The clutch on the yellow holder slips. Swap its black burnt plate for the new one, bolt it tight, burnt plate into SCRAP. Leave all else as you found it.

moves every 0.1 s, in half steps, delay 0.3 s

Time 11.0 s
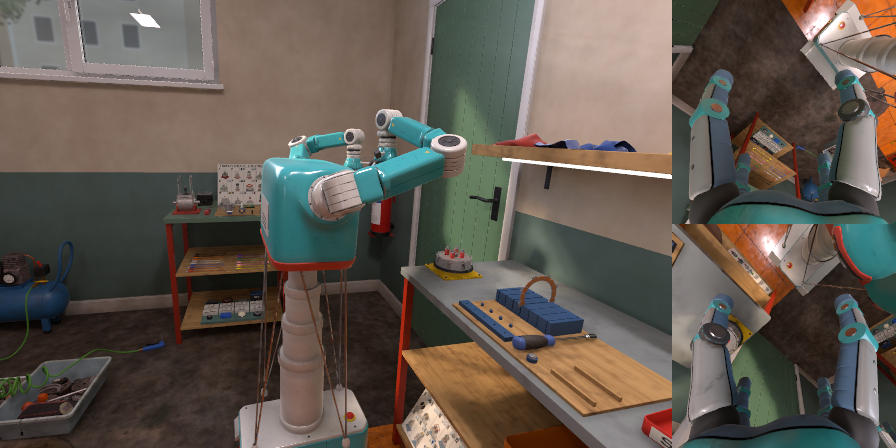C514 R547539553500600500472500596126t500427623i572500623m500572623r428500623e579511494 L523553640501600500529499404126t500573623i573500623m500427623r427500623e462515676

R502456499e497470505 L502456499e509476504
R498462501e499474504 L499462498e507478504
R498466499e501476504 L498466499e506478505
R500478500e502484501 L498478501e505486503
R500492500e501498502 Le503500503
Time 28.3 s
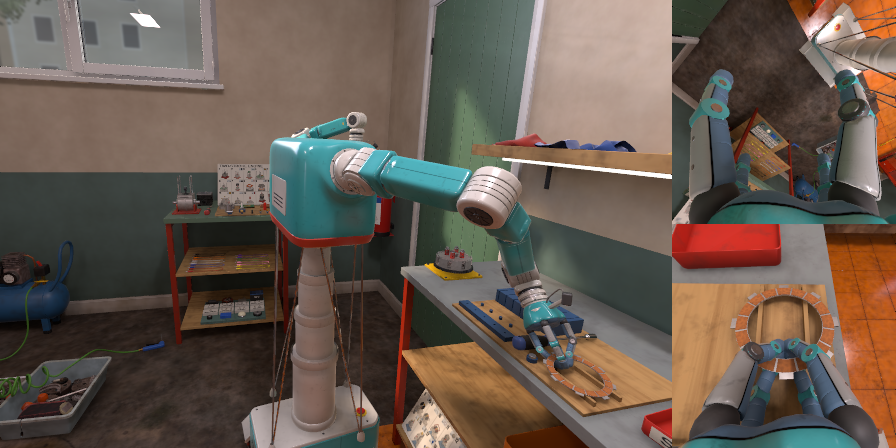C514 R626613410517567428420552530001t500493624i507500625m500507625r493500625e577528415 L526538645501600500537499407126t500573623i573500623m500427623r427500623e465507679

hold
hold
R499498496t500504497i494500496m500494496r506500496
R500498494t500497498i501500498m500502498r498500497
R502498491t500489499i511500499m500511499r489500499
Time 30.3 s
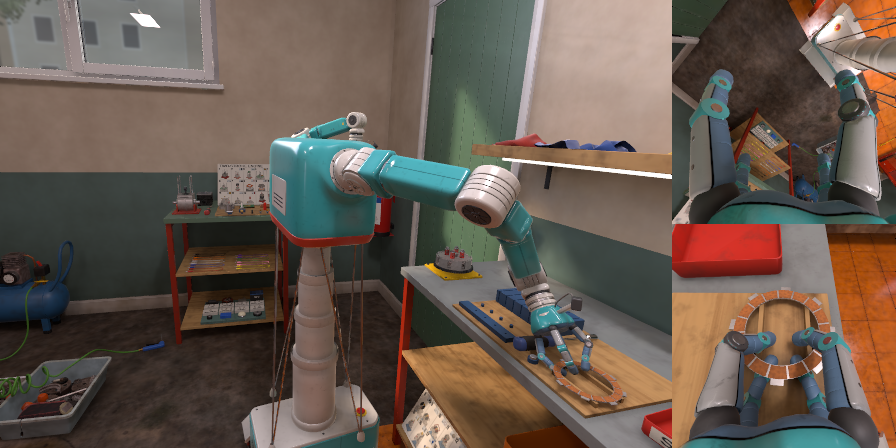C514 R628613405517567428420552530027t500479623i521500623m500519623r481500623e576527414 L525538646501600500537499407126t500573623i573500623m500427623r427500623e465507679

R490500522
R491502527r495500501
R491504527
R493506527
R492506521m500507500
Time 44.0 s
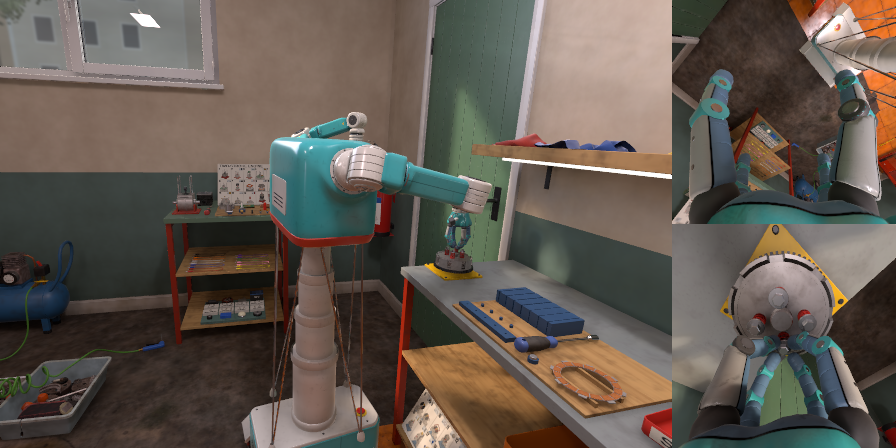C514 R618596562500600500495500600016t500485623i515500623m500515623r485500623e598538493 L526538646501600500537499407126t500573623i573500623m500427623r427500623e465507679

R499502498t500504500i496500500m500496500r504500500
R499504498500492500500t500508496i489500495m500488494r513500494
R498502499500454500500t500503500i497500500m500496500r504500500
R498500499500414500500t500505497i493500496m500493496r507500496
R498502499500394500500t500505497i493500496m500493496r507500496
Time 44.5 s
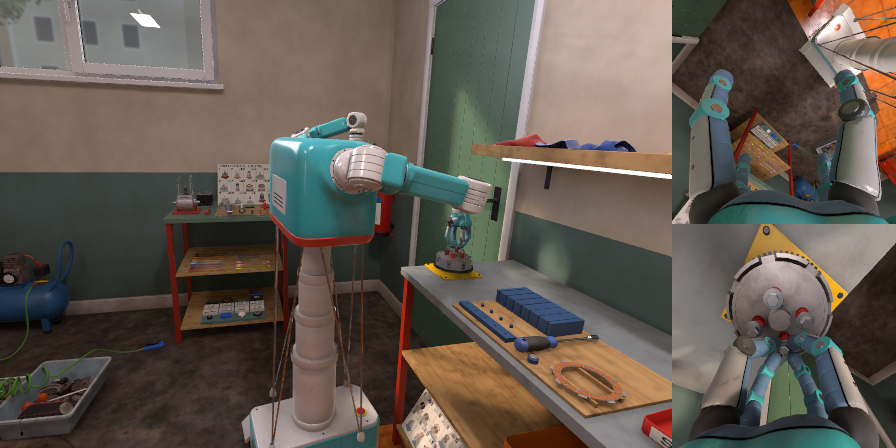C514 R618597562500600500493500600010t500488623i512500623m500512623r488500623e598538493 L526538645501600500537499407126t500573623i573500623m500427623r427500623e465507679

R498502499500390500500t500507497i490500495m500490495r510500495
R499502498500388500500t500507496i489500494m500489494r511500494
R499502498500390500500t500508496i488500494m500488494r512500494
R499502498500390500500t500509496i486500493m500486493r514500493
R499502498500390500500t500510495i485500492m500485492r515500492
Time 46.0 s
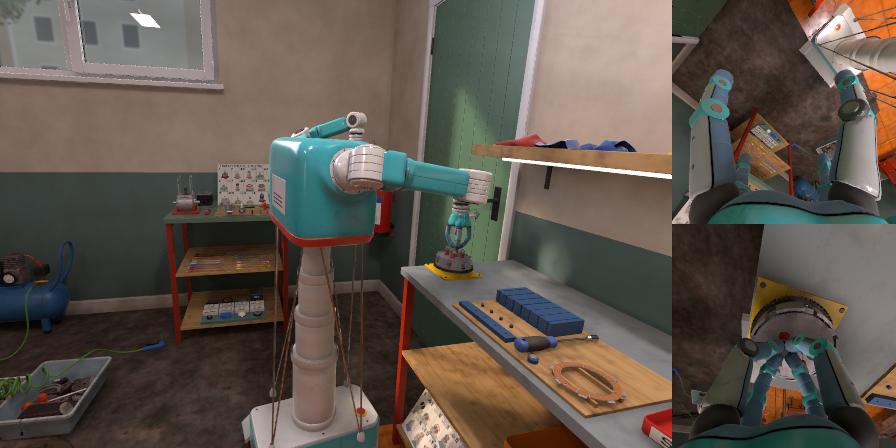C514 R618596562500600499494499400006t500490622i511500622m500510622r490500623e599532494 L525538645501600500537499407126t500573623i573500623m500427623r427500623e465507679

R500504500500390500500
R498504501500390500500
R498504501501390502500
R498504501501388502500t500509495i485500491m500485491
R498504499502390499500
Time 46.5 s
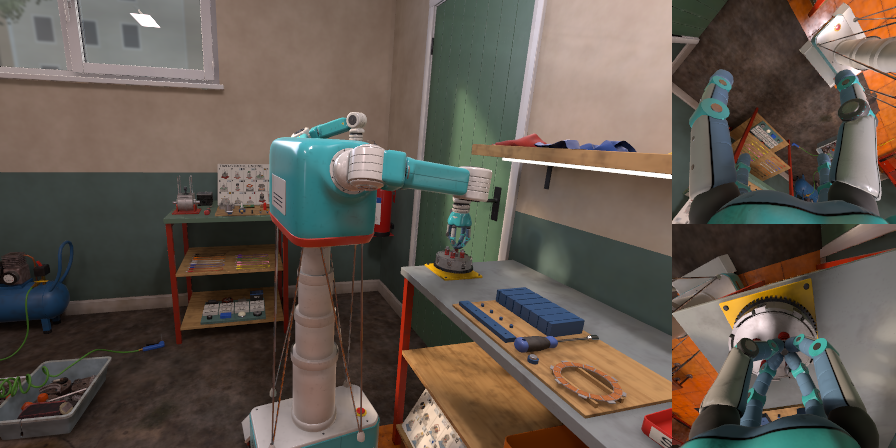C514 R618596562500600499582499443006t500490622i511500623m500510623r490500623e599531494 L525538645501600500537499407126t500573623i573500623m500427623r427500623e465507679

R498504499500390500500m500486492r514500492
R498504501500390500500i486500492
R498504501501390502500
R498504499501390502500
R498504499500398500500
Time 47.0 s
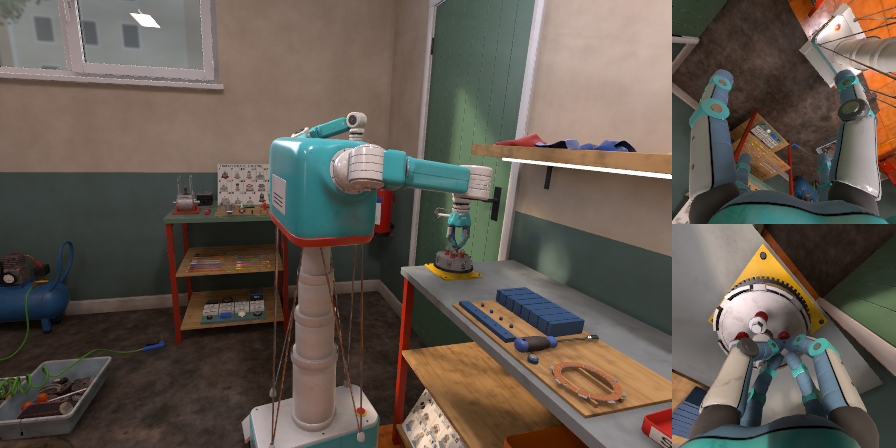C514 R619596562501600500591499542006t500491622i511500623m500510623r490500623e599530494 L525538645501600500537499407126t500573623i573500623m500427623r427500623e465507679

R498504499500436500500
R498504499498476501500
hold
hold
R498502499t500508495
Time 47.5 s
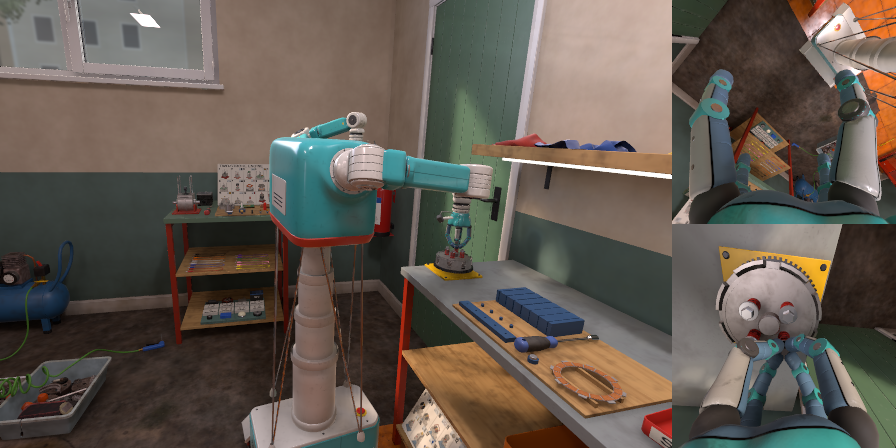C514 R618596562500600500542500591006t500490622i511500623m500510623r490500623e599529494 L525538645501600500537499407126t500573623i573500623m500427623r427500623e465507679

R498498499t500505496i490500494m500490494r510500494
R498496499t500499499i498500498m500498498r502500498
R498496499500508500500t500496501i503500500m500504500r496500500
R498494499500546500500t500496502i504500501m500505501r495500501
R498494501500586500500t500496501i504500501r495500501
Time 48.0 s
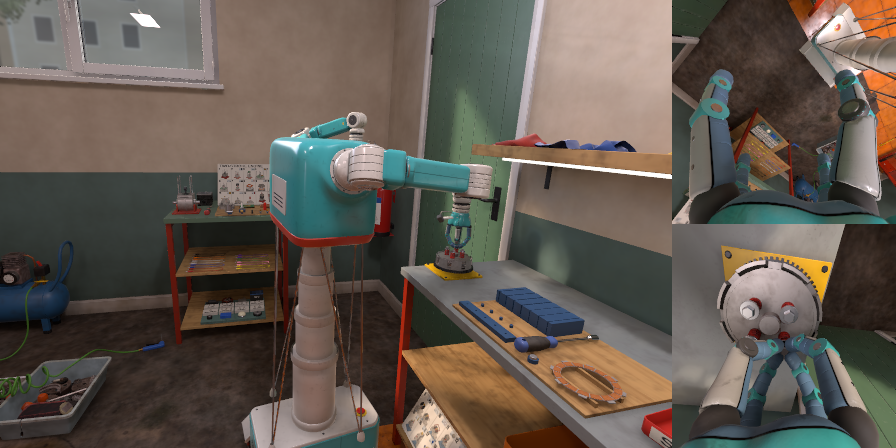C514 R618596562500600500542500591007t500489622i511500622m500510622r490500622e599529494 L526538646501600500537499407126t500573623i573500623m500427623r427500623e465507679

R500496500500604500500t500498501i502500501r497500501
R500498500500608500500t500499500m500501500r499500500e499510498
R499498498499610498500
R498498499499608498500
R498496501500608500500
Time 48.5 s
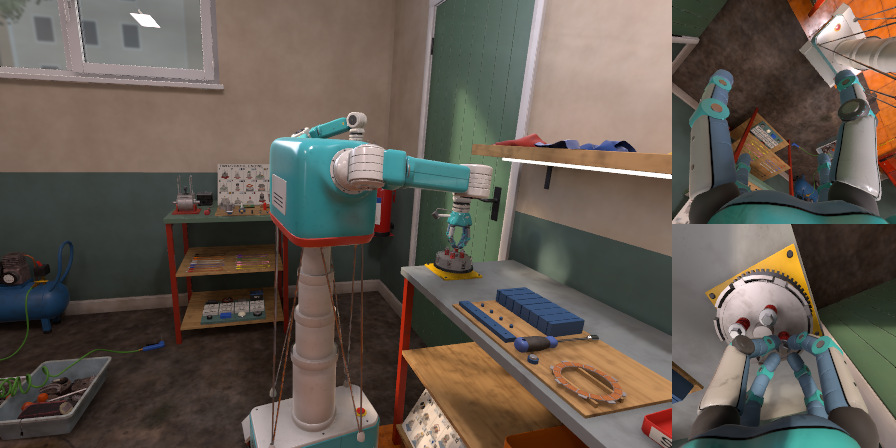C514 R618596562500600500596500527017t500485623i515500623m500515623r485500623e599530494 L526538646501600500537499407126t500573623i573500623m500427623r427500623e465507679

R498498499500608500500
R499498498500610500500
R499498498502610499500
R498496501500608500500
R498496501500608500500
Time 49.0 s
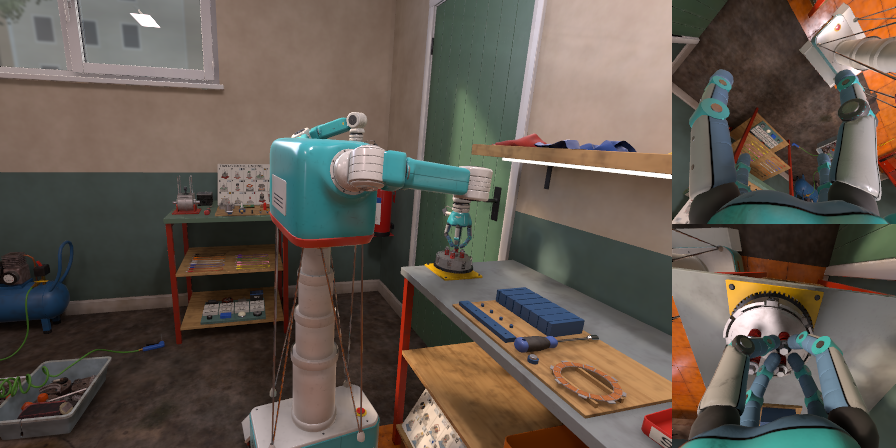C514 R618596562500600499579500439017t500485623i515500623m500515623r485500623e599531493 L526538646501600500537499407126t500573623i573500623m500427623r427500623e465508679

R498498501499610498500
R499498498499608498500
R498496499500608500500
R498496499500610500500
R498498501500608500500
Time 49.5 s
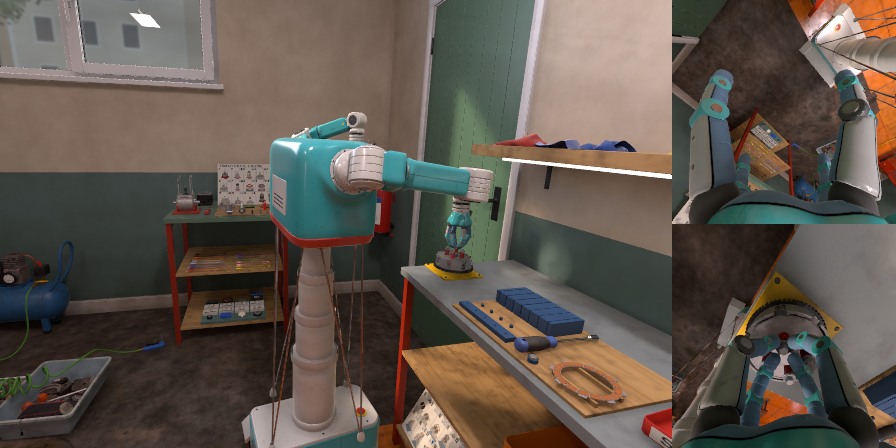C514 R618596562500600500488500401017t500485623i515500623m500515623r485500623e599532493 L526538646501600500537499407126t500573623i573500623m500427623r427500623e465508679

R500498500500606500500
R499498498500608500500
R498498499500610500500e498514499
R498498499500610500500
R498498501500608500500
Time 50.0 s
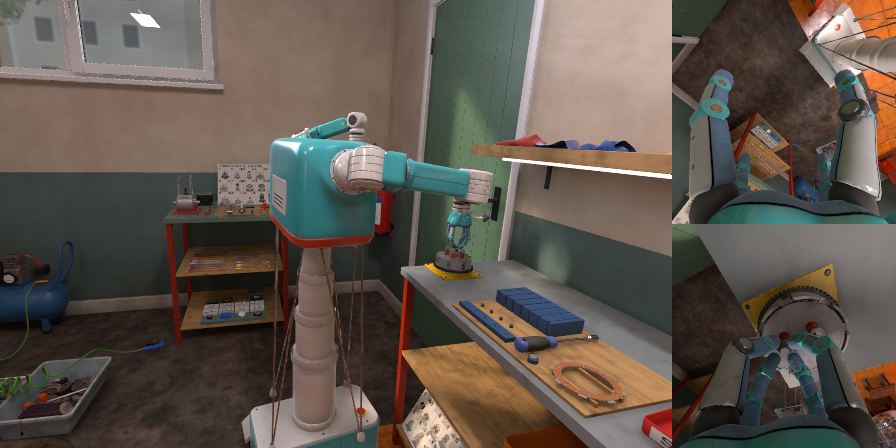C514 R618596562500600500409500459017t500485623i515500623m500515623r485500623e599533493 L526538646501600500537499407126t500573623i573500623m500427623r427500623e465508679

R498498501500608500500
R500496500500608500500
R499496498500608500500
R498496499500608500500
R498498501500608500500
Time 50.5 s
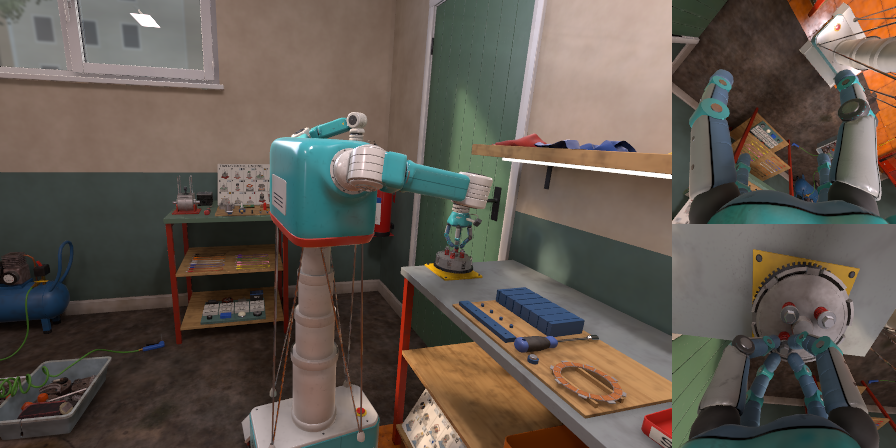C514 R619596562500600500425500566017t500485623i515500623m500515623r485500623e598535493 L526538646501600500537499407126t500573623i573500623m500427623r427500623e465507679

R498498501498602501500
R498498499500562500500
R500498500500522500500
R500496500
R498496501
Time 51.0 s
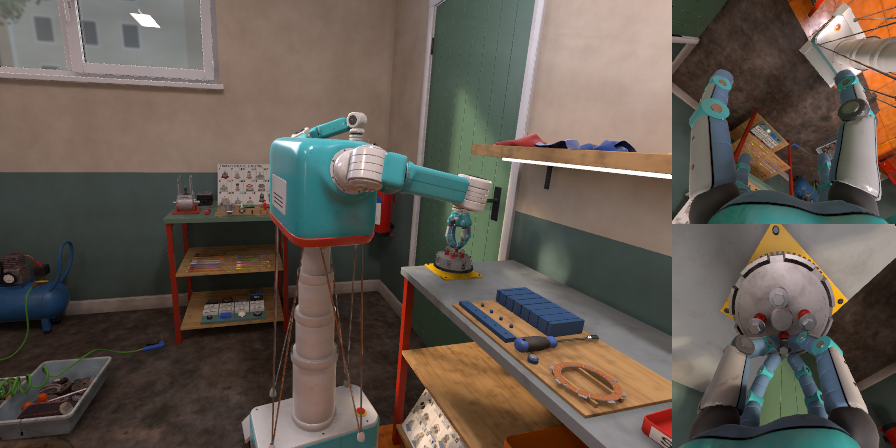C514 R618596562500600500495500600017t500485623i515500623m500515623r485500623e598537493 L526538646501600500537499407126t500573623i573500623m500427623r427500623e465507679

Rt500504500i496500500m500497500r504500500
R499502498t500505498i493500497m500494498r506500498
R499504498500492500500t500515492i478500487m500479488r521500488
R498502499500454500500t500504498i494500497m500496498r505500498
R499502498500414500500t500504498i492500496m500494497r507500497
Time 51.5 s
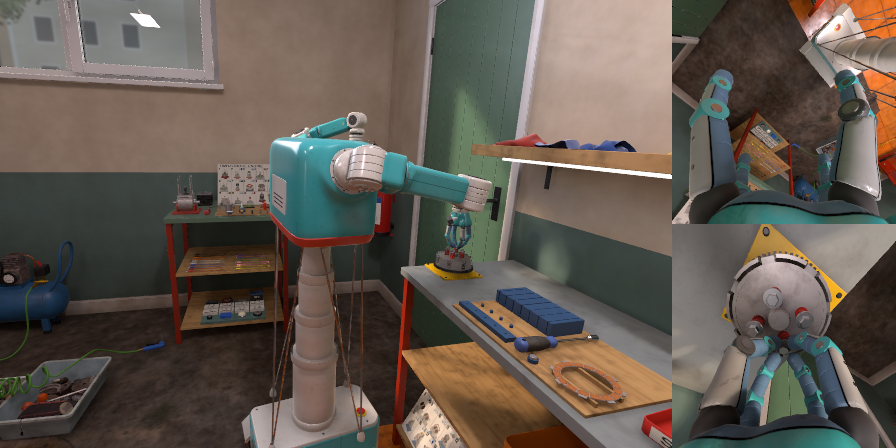C514 R618597562500600500494500600009t500489622i511500622m500511622r489500622e598537493 L526538645501600500537499407126t500573623i573500623m500427623r427500623e465507679

R499502498500394500500t500505498i491500496m500493496r508500496
R499502498500390500500t500506497i489500495m500491495r510500495
R499502498500390500500t500507497i488500494m500490495r511500494
R499502498500390500500t500508496i487500493m500489494r512500493
R500502500500390500500i486500492m500488493r513500492
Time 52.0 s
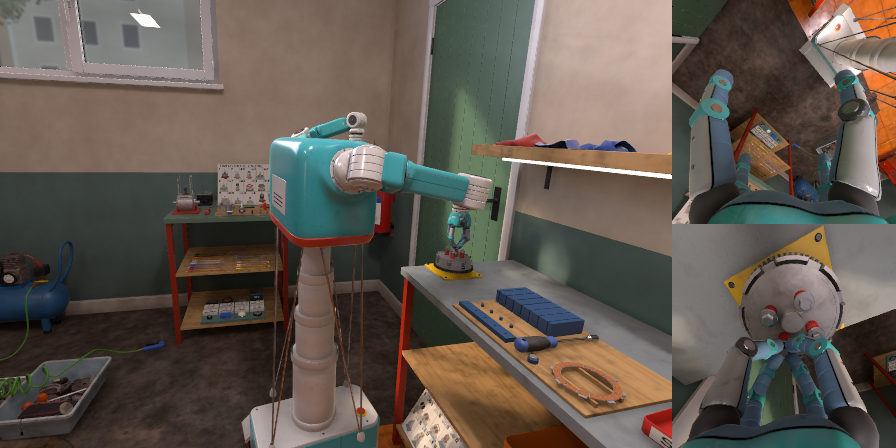C514 R618596562500600500422500562007t500490622i511500622m500511622r489500622e598536493 L525538646501600500537499407126t500573623i573500623m500427623r427500623e465507679

R500502500500390500500t500509495i485500491m500486492r515500492
R499502498500388500500t500510494i483500490m500485491r516500490
R499502498502390499500t500511493i482500489m500484490r517500489
R499502498502390499500t500512493i481500488m500483489r518500489
R500502500500390500500i480500487m500482488r519500487
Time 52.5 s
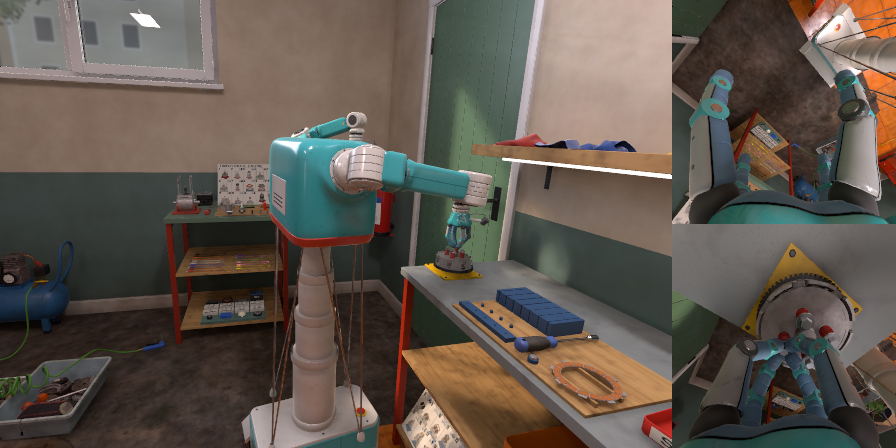C514 R618596562500600500403500474007t500490622i511500622m500511622r489500622e598534493 L525538645501600500537499407126t500573623i573500623m500427623r427500623e465507679

R498502501500390500500t500513492i479500486m500481487r520500487
R498502501500390500500t500514491i478500485m500480486r521500485
R498502499500390500500i477500485m500478486r522500485
R498502499500390500500t500515490i476500483m500477484r524500483
R500502500502390499500t500516489i475500482m500476483
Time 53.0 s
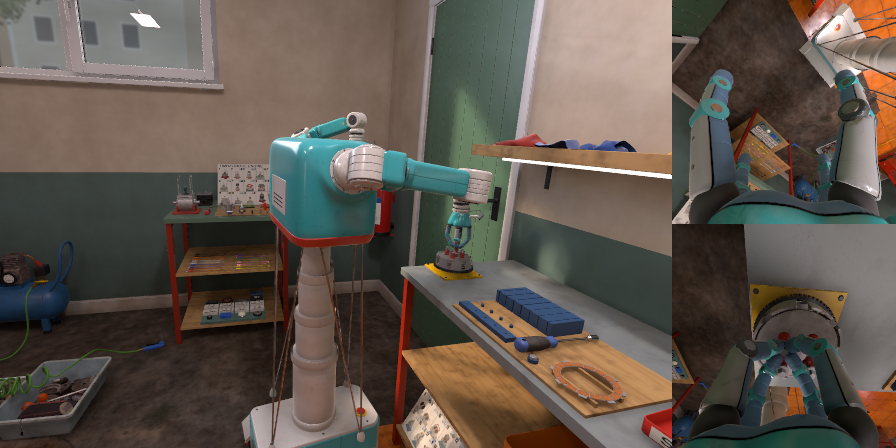C514 R618596562499600500473500404007t500491622i511500622m500511622r489500622e599532493 L525538645501600500537499407126t500573623i573500623m500427623r427500623e465507679

R500502500502388499500t500517489i474500481m500475482r525500481
R498502499500390500500t500517488i473500480m500474481r526500480
R498502501500390500500t500518488i472500479m500474480r527500479
R500502500501390502500t500519487i471500478m500473479r528500478
R498502499501388502500t500519486i470500476m500472478r529500477
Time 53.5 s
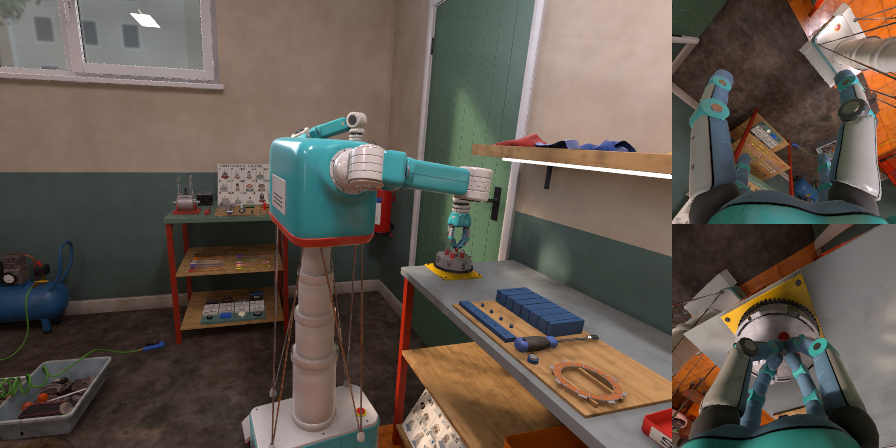C514 R618596562500600500569500428006t500491621i511500622m500511622r489500622e599531494 L525538645501600500537499407126t500573623i573500623m500427623r427500623e465507679

R498502499500390500500t500520486i469500475m500471477r530500476
R498502499500390500500
R498502499501390502500
R498502499501390502500
R498504499500390500500
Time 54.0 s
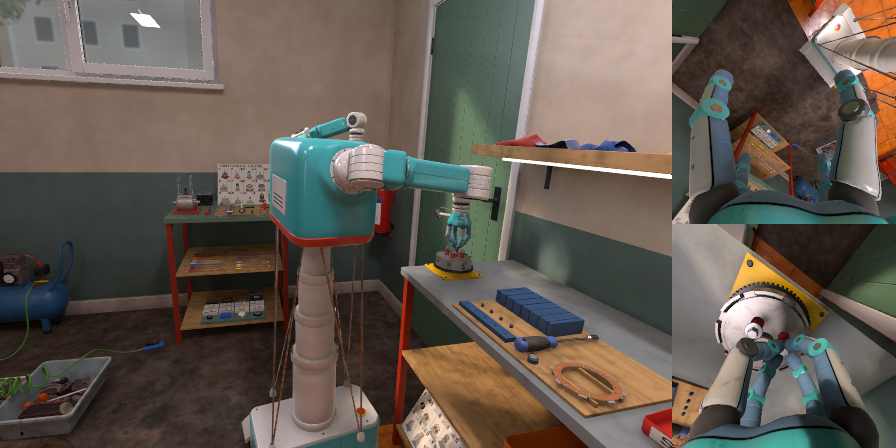C514 R618596562501600500597500523006t500491621i511500622m500511622r489500622e599530494 L525538646501600500537499407126t500573623i573500623m500427623r427500623e465507679

R498504499500396500500
R498502499498436501500
R498502499498478501500
hold
hold
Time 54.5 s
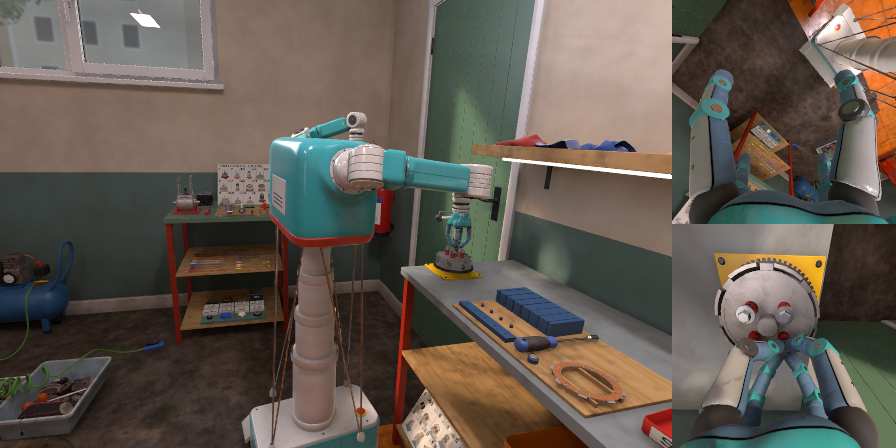C514 R618596562500600500544500590006t500491621i511500622m500511622r489500622e599529494 L525538645501600500537499407126t500573623i573500623m500427623r427500623e465507679

hold
R499500498t500518488i472500479m500473480r527500479
R499498498t500509495i483500490m500484490r517500490
R499496498t500498500i498500499m500498499r502500499
R499494498500506500500t500494502i504500501m500504501r496500501
R499494498500544500500i505500501m500505501r495500501
R498496501500586500500t500495501i505500501
R498496501500604500500t500498501m500502501r498500501
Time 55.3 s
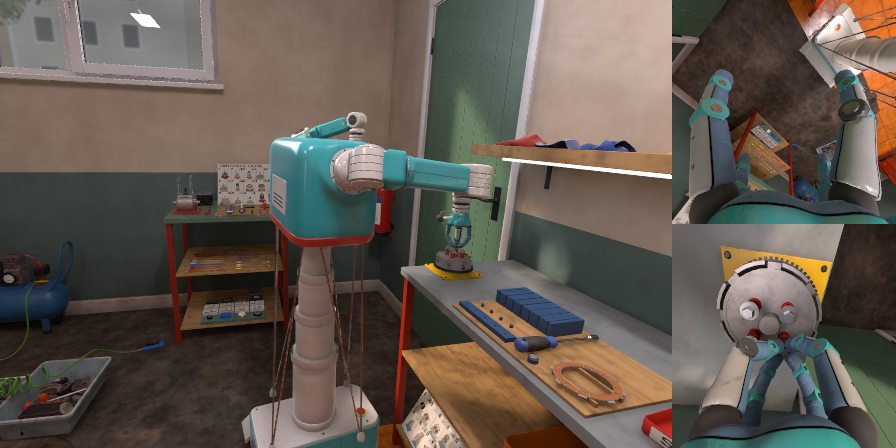C514 R618596562500600500543500590008t500489622i511500622m500511622r489500622e599529493 L526538646501600500537499407126t500573623i573500623m500427623r427500623e465507679

R498496501500608500500t500501500i501500500
R498498499500608500500t500501500i499500500
R498498499500610500500e499512498
R500498500500610500500
R498498501500608500500
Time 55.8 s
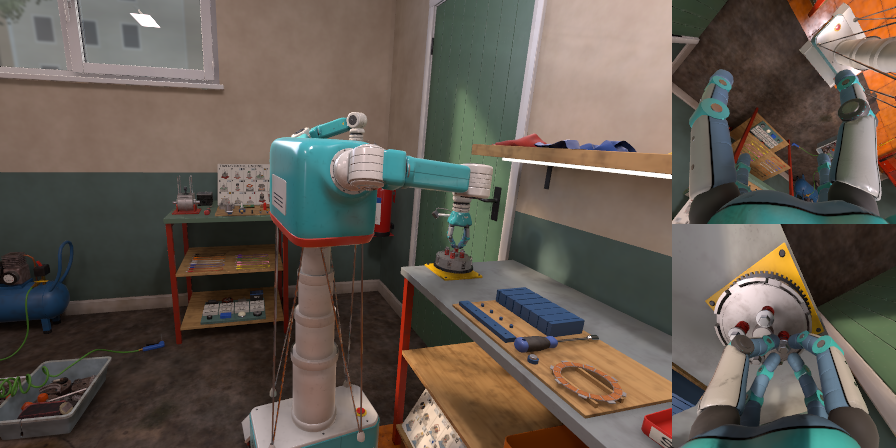C514 R618596562500600500596500528017t500485623i516500623m500515623r485500623e599529494 L526538646501600500537499407126t500573623i573500623m500427623r427500623e465507679

R498496499500608500500
R499498498500608500500
R499498498500608500500
R498496501500608500500
R498496501500610500500
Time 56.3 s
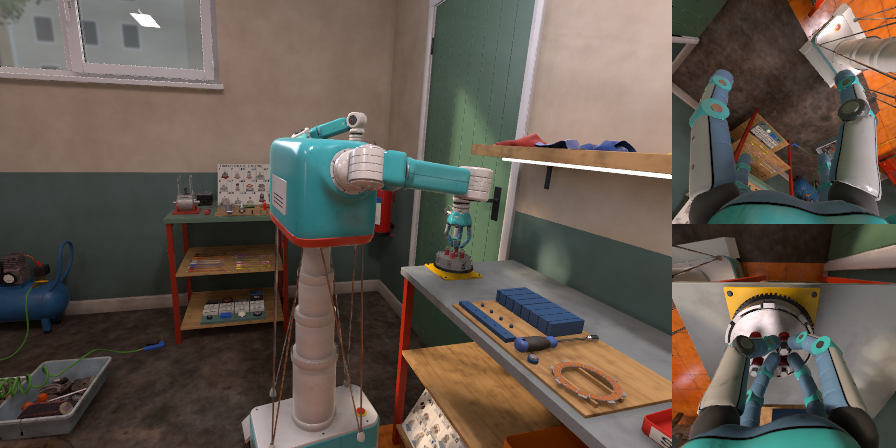C514 R618596562499600500573500431016t500485623i515500623m500515623r485500624e599531493 L526538646501600500537499407126t500573623i573500623m500427623r427500623e465507679

R498498499500608500500
R498498499500608500500
R499498498498608501500
R500498500498608501500
R498498501499610498500
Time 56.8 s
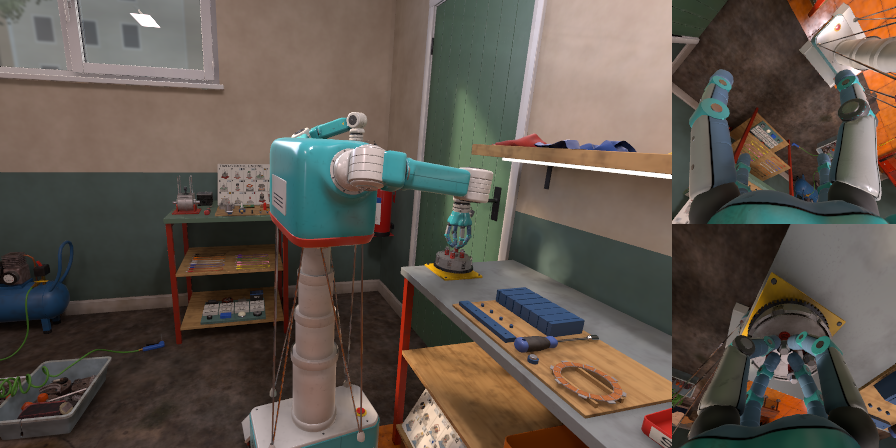C514 R618596562500600501468500405016t500485623i515500623m500515623r485500624e599532493 L526538646501600500537499407126t500573623i573500623m500427623r427500623e465507679

R498496499499608498500
R499496498500608500500
R500496500500608500500
R498498501500608500500
R498498501500610500500
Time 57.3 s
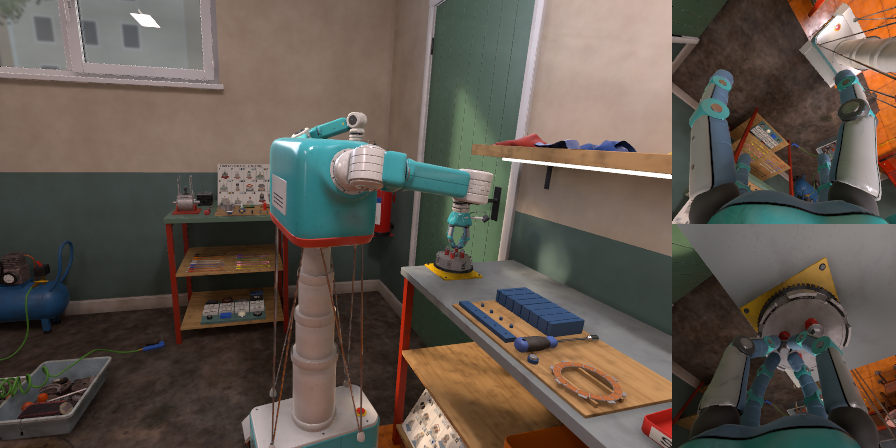C514 R618596561500600500402500479016t500485623i515500623m500515623r485500624e599533493 L526538645501600500537499407126t500573623i573500623m500427623r427500623e465507679

R498498499500610500500
R498496499500608500500
R499496498500608500500
R498498501500610500500
R498498501500600500500
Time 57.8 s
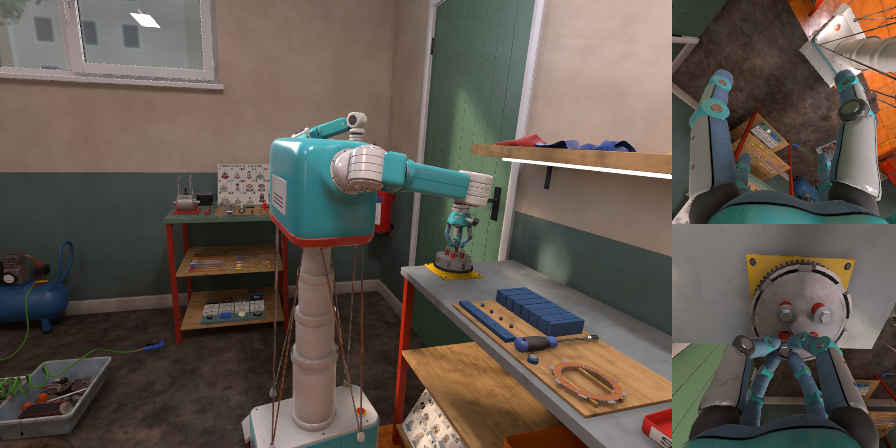C514 R618596562500600500425500566016t500485623i515500623m500515623r485500624e599534493 L526538646501600500537499407126t500573623i573500623m500427623r427500623e465507679

R500496500500562500500
hold
R498498499
R498498499500500500500
hold
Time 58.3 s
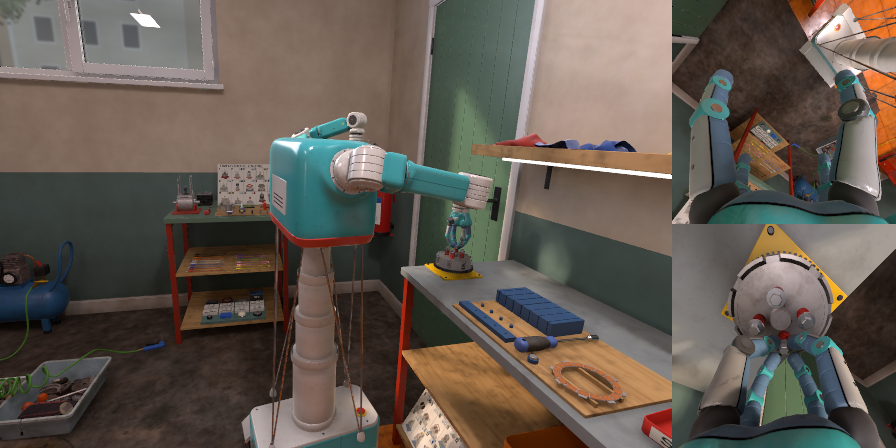C514 R619596562500600500495500600016t500485623i515500623m500515623r485500624e598535493 L526538646501600500537499407126t500573623i573500623m500427623r427500623e465507679

Rt500504500i496500500m500496500r504500500
R498500501t500508496i488500494m500488494r513500494
R498504501500492500500t500503500i497500500m500496500r504500500
R498504501500454500500t500508496i488500494m500488494r512500494
R498502499500412500500t500515491i479500486m500479486r521500486
R499504498500394500500t500518488i474500481m500475481r526500481
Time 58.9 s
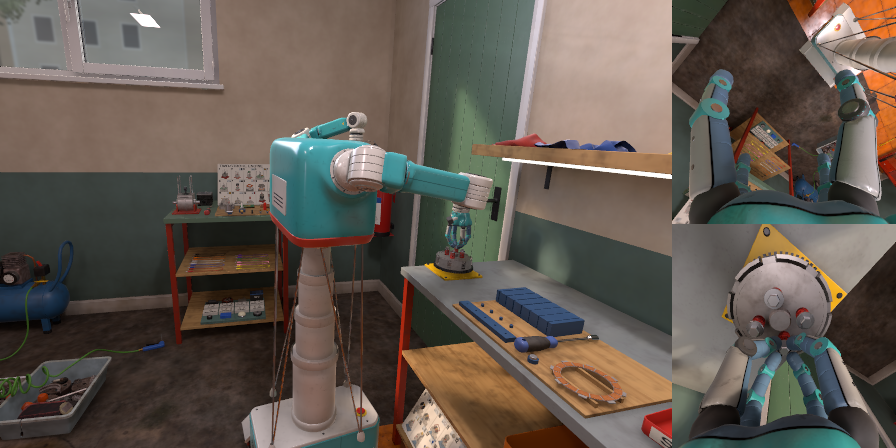C514 R618596562500600500495500600008t500489622i511500622m500511622r489500622e598536493 L526538646501600500537499407126t500573623i573500623m500427623r427500623e465507679

R499504498500390500500t500515490i477500484m500477484r523500484
R499502498500390500500t500513492i478500486m500479486r522500486
R499504498499390498500i479500486r521500486
R499504498499390498500m500480486
R499504498500390500500
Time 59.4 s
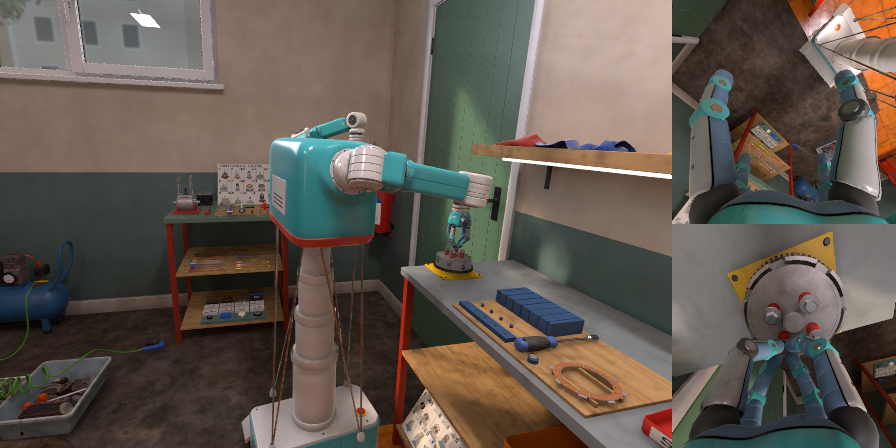C514 R618596562500600500422499562006t500491622i511500622m500510622r490500623e599534493 L525538645501600500537499407126t500573623i573500623m500427623r427500623e465507679

R499504498500390500500
R499504498500390500500
R499504498500390500500
R499504498500390500500
R499504498502390499500
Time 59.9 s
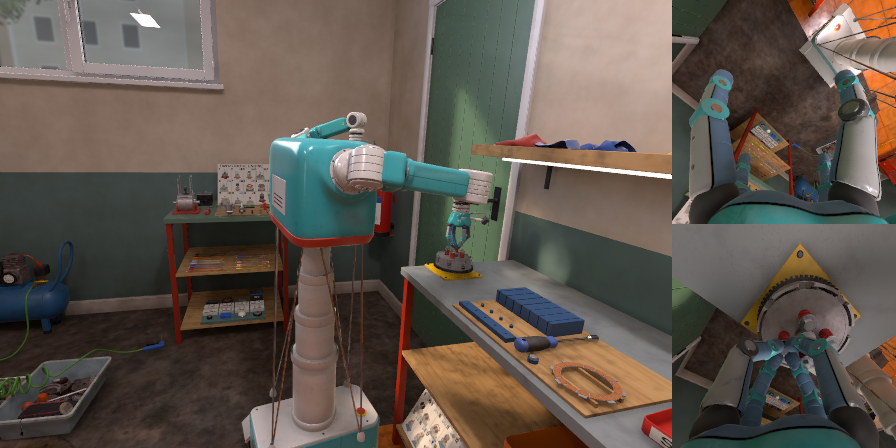C514 R618596562500600500407500464006t500491622i511500622m500510622r490500623e599532493 L525538645501600500537499407126t500573623i573500623m500427623r427500623e465507679

R500504500502390499500
R500504500500390500500
R500504500500390500500
R500504500502390499500
R499504498502390499500
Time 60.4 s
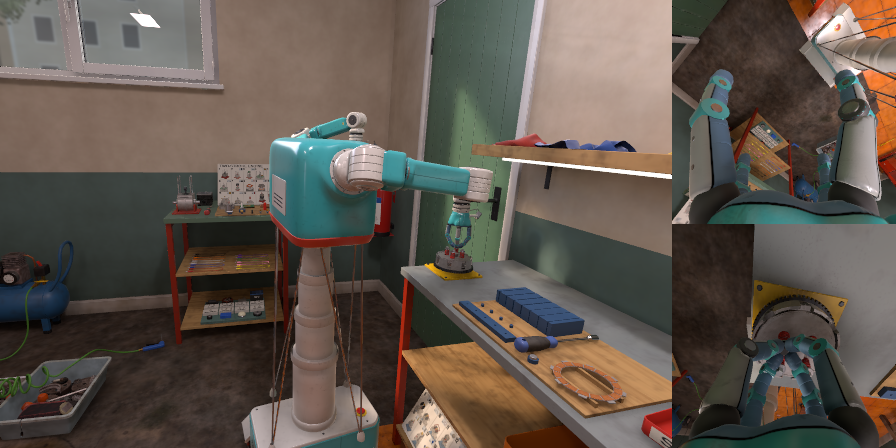C514 R618596562499600500483500401006t500491622i511500622m500510622r490500623e599531494 L525538645501600500537499407126t500573623i573500623m500427623r427500623e465507679

R500504500500390500500
R498504501500388500500
R498504499501388502500
R498504499501390502500
R498504501500390500500
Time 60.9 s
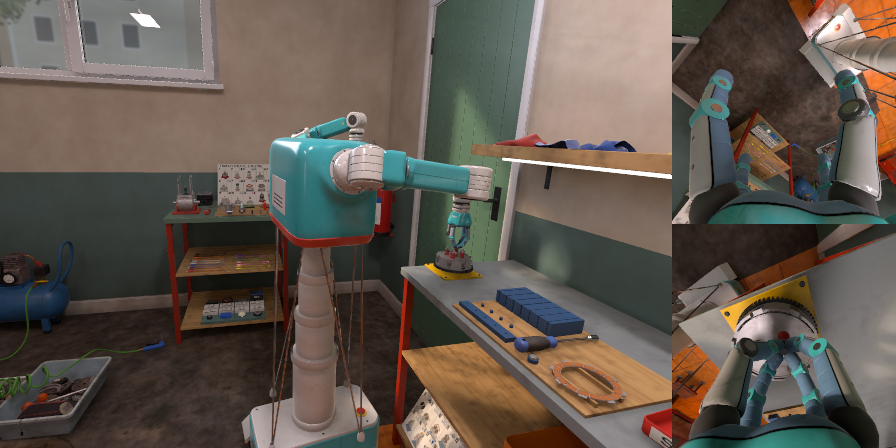C514 R618596562500600500582499443006t500491622i511500623m500510622r490500622e599530494 L525538645501600500537499407126t500573623i573500623m500427623r427500623e465507679

R498504499500390500500
R498504499501390502500
R498504499501390502500
R498504499500390500500
R498504499500398500500
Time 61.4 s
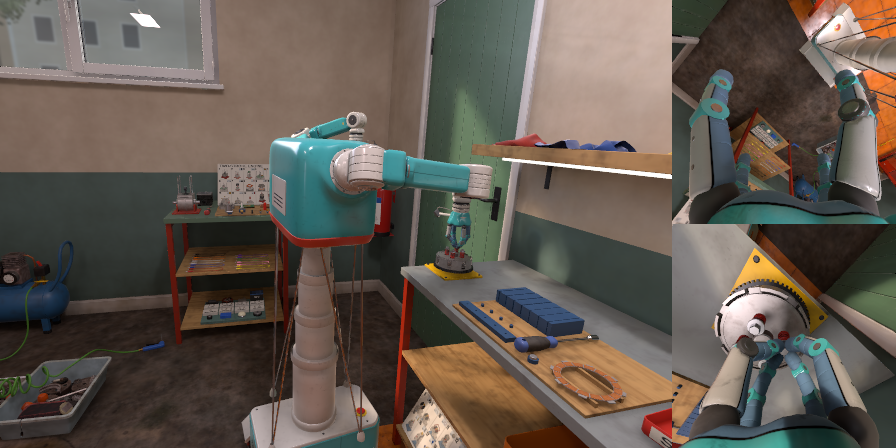C514 R618596562500600500595500532006t500491622i511500622m500510622r490500622e599529494 L525538645501600500537499407126t500573623i573500623m500427623r427500623e465507679

R498504499498436501500
R498504499498476501500
hold
hold
R499502498i479500487m500480487r520500487
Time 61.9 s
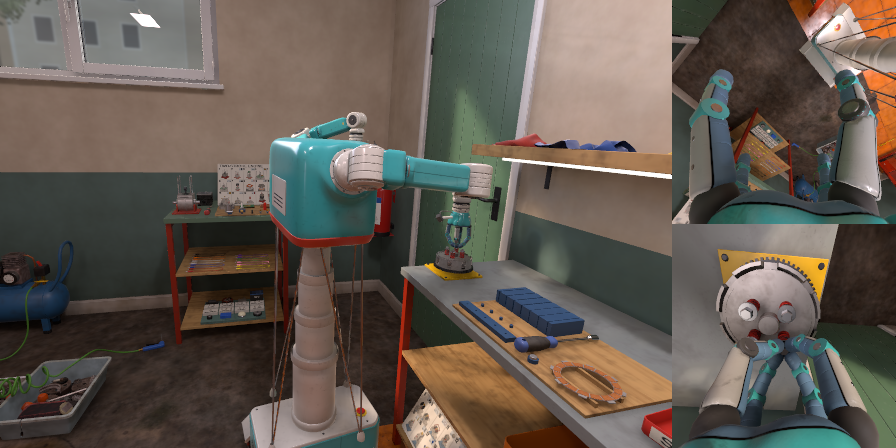C514 R618596562500600500543500590006t500491622i511500622m500510622r490500622e599529494 L525538645501600500537499407126t500573623i573500623m500427623r427500623e465507679

R499500498t500508495i485500491m500485491r515500491
R499498498t500501499i495500497m500496497r504500497
R499496498500506500500t500495501i503500500m500503500r497500500
R498496499500542500500i504500501m500505501r495500501
R498496499500580500500t500495501i505500501m500505501r495500501
R498496499500596500500t500498501i503500501r497500501
R500496500500600500500i501500500m500501500
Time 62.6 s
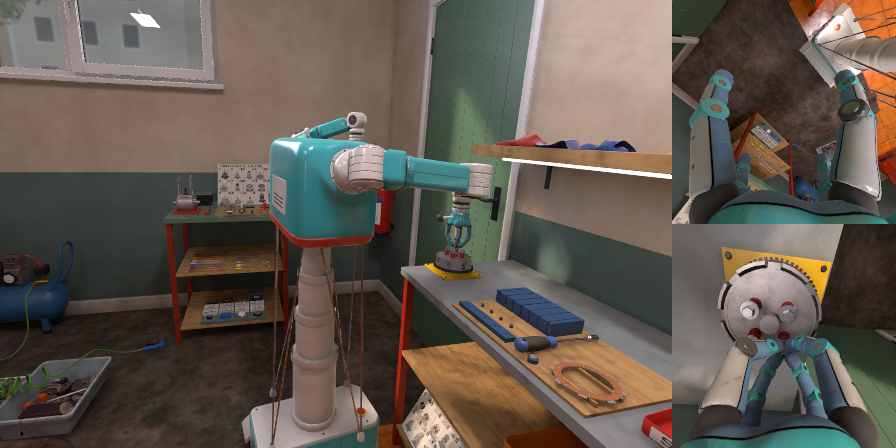C514 R618596562500600500548500588010t500488622i512500622m500511622r489500622e599529494 L526538646501600500537499407126t500573623i573500623m500427623r427500623e465507679

R500498500500600500500
R498498501500600500500
R498496499500602500500e499510498
R499496498500600500500
R499498498500600500500
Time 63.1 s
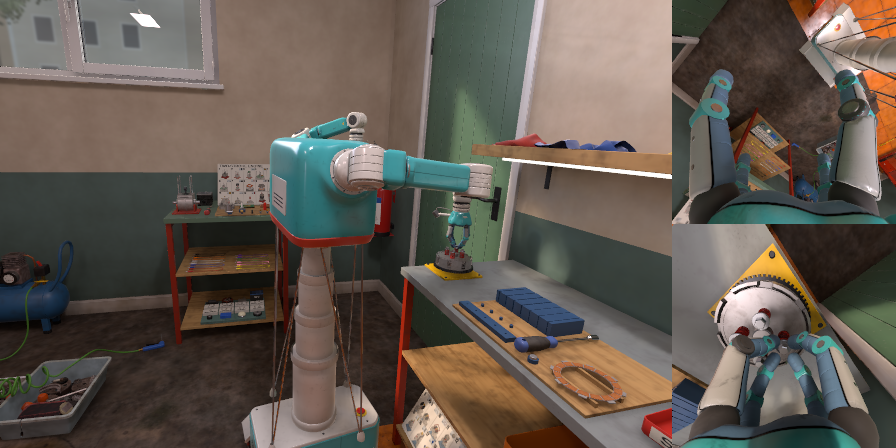C514 R618596562500600500599500515017t500485623i515500623m500515623r485500623e599529494 L526538646501600500537499407126t500573623i573500623m500427623r427500623e465507679

R498498501499600498500
R498498501499600498500
R498498499500600500500
R499498498500600500500
R499496498500600500500
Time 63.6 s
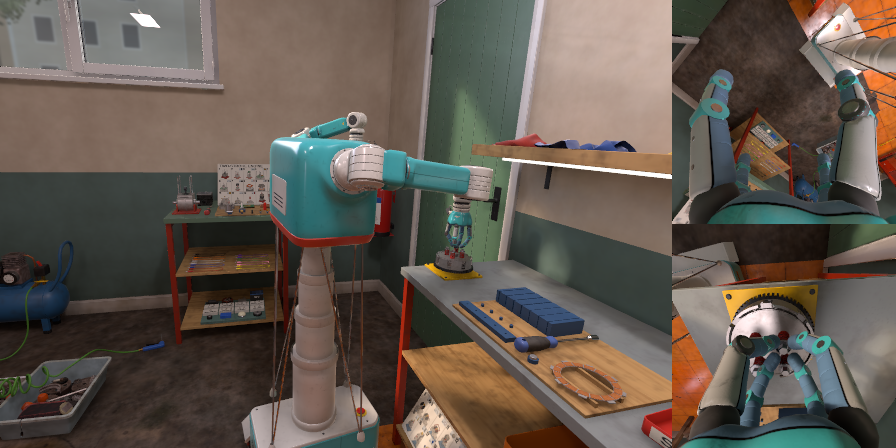C514 R618596562500600500569500428017t500485623i515500623m500515623r485500623e599530493 L526538646501600500537499407126t500573623i573500623m500427623r427500623e465507679

R498496501500602500500
R498498501500600500500
R498498501500600500500
R499496498500600500500
R499496498500600500500
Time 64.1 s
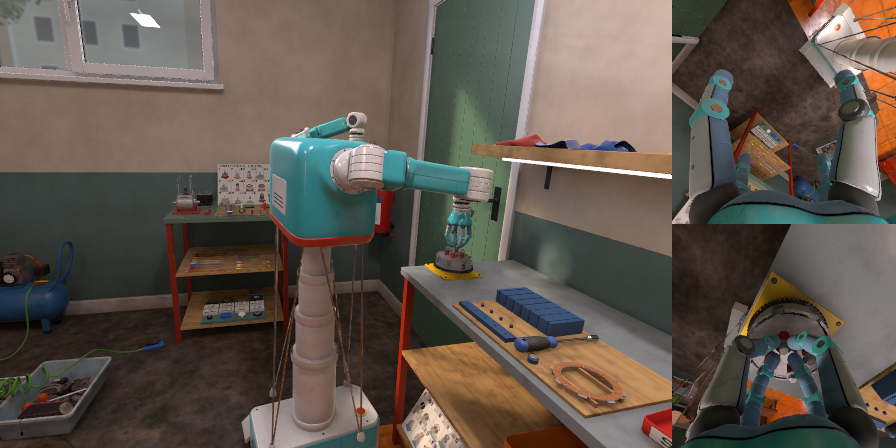C514 R618596562499600500480500402017t500485623i515500623m500515623r485500623e599531493 L526538646501600500537499407126t500573623i573500623m500427623r427500623e465507679

R498498499500600500500
R498498499500600500500
R500498500498600501500
R500498500498600501500
R498498501499594498500
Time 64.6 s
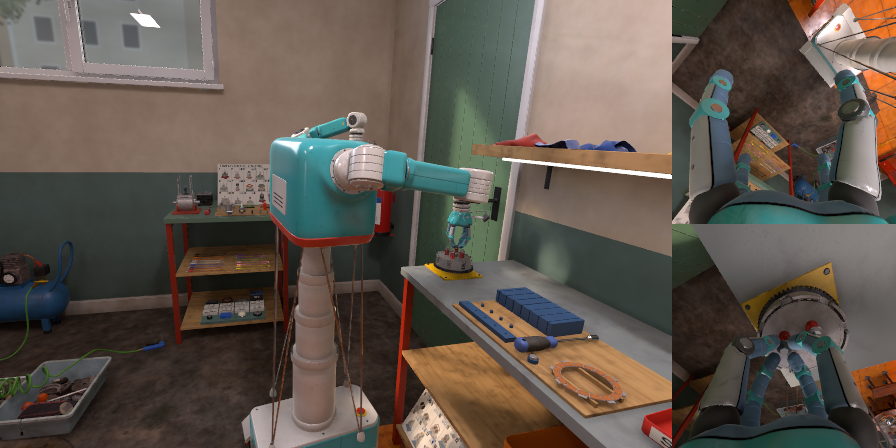C514 R618596562500600501405500468017t500485623i515500623m500515623r485500623e599532493 L526538646501600500537499407126t500573623i573500623m500427623r427500623e465507679

R498496499499558498500
R498496499500520500500
hold
hold
R500500500t500504500i496500500m500496500r504500500
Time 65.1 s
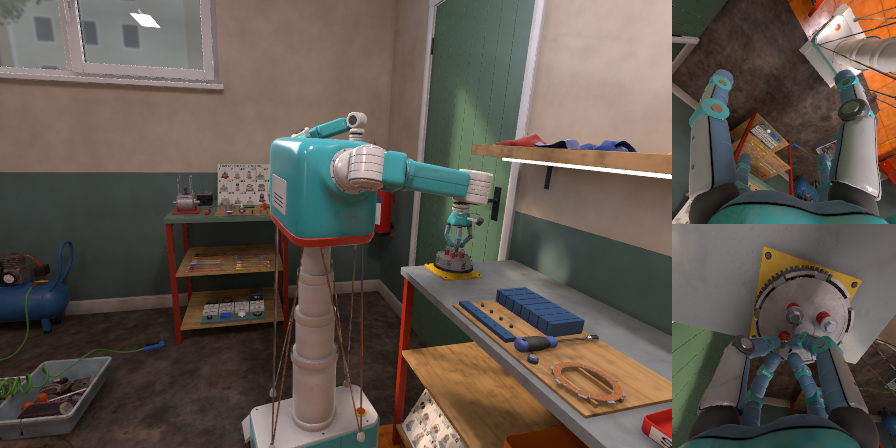C514 R618596562500600500405500532017t500485623i515500623m500515623r485500623e599533493 L526538645501600500537499407126t500573623i573500623m500427623r427500623e465507679

R500504500500492500500t500505498i494500498m500494498r507500497
R498504499500458500500t500516491i479500488m500479488r522500487
R498500499500420500500t500504498i495500498m500495498r505500498
R499502498500402500500t500504498i493500497m500493497r507500497
R499502498500398500500t500505498i492500496m500492496r508500496
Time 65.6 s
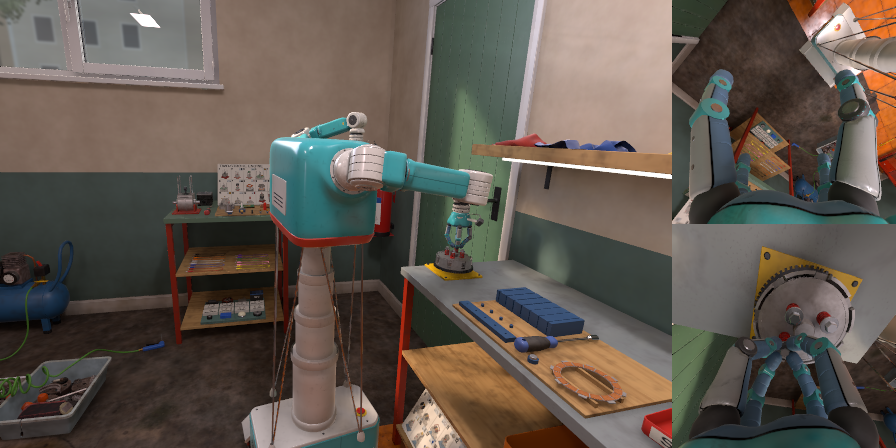C514 R618596562500600500401500511008t500490622i511500622m500511622r489500622e599533493 L525538646501600500537499407126t500573623i573500623m500427623r427500623e465507679

R499502498500398500500t500506497i490500495m500491495r510500495
R499502498500398500500t500507496i489500494m500489494r511500494
R499502498500398500500t500508496i488500493m500488493r512500493
R499502498500398500500t500509495i486500492m500487492r513500492
R499502498500398500500i485500492m500486492r515500492
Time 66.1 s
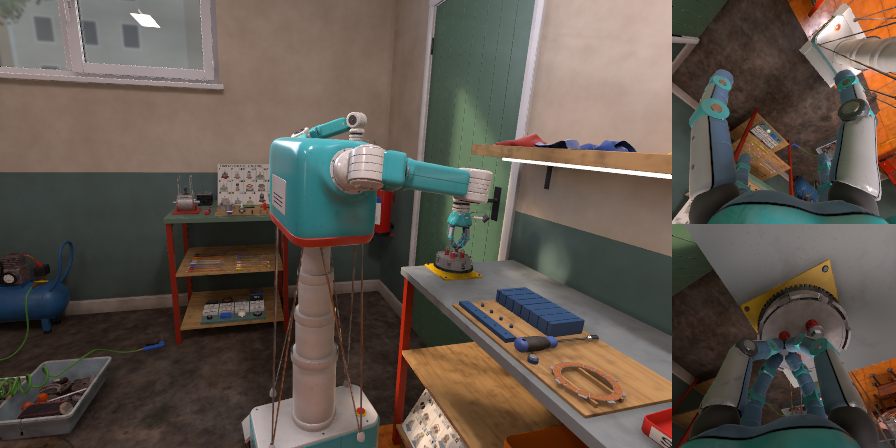C514 R618596562500600500427500431008t500490622i511500622m500511622r489500622e599532493 L525538645501600500537499407126t500573623i573500623m500427623r427500623e465507679

R499502498500398500500t500510495i484500491m500484491r516500491
R499502498500398500500t500511494i483500490m500483490r517500490
R499502498500400500500t500512493i482500489m500482489r518500489
R499502498502400499500i481500488m500481488r519500488
R500502500502398499500t500513492i479500487m500480487r520500487
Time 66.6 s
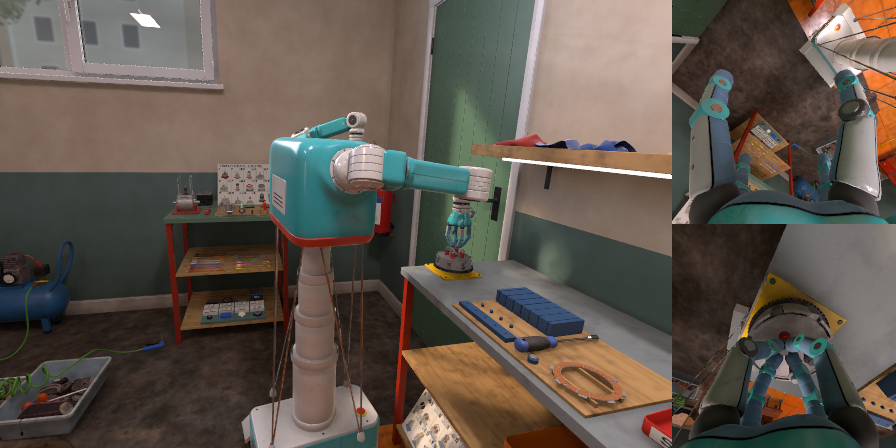C514 R618596562499600500515500401007t500490622i511500622m500511622r490500622e599531494 L525538645501600500537499407126t500573623i573500623m500427623r427500623e465507679

R500502500500398500500t500514492i478500486m500479486r521500486
R500502500500398500500t500515491i477500485m500478485r522500485
R499502498500398500500t500515490i476500483m500477484r523500484
R499502498500398500500t500516490m500476483r525500483
R499502498500398500500t500516489i476500482m500475482r525500482
